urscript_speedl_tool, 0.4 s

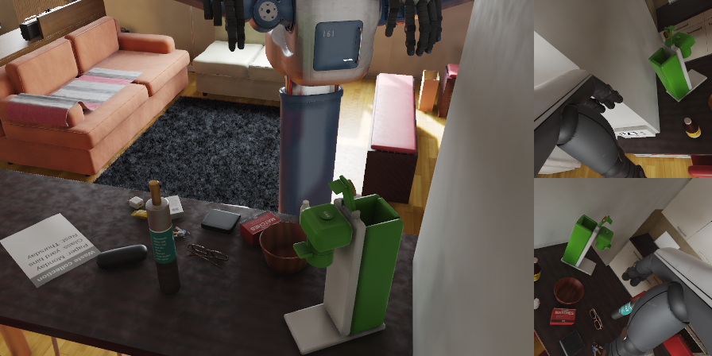R -96 389 1311, 0 100 0, 19 0 -98, 136, tips 21 -16 175, 33 148 177, 9 149 178, -15 57 95, -31 54 89. L 374 398 1296, 0 100 0, -19 0 98, 136, tips 21 16 175, 30 -149 177, 6 -149 178, -18 -150 173, -40 -147 146. Camera 1033, 0 55 83, 100 0 0

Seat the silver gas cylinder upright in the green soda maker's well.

speedl(in_tool([-0.031, 0.036, 0.019, -0.05, -0.01, -0.10]), a=5) # right
rq_move(24) # right
set_thumb([0.001, 0.024, 0.003]) # right
set_index([0.002, -0.034, 0.003]) # right
set_middle([0.000, -0.027, 0.000]) # right
set_ring([0.002, 0.000, -0.004]) # right
set_little([0.002, 0.001, -0.013]) # right
speedl(in_tool([0.000, 0.000, 0.000, 0.00, 0.00, 0.00]), a=5) # left
rq_move(0) # left
set_thumb([0.000, 0.000, 0.000]) # left
set_index([0.000, 0.000, 0.000]) # left
set_middle([0.000, 0.000, 0.000]) # left
set_ring([0.000, 0.000, 0.000]) # left
set_little([0.000, 0.000, 0.000]) # left
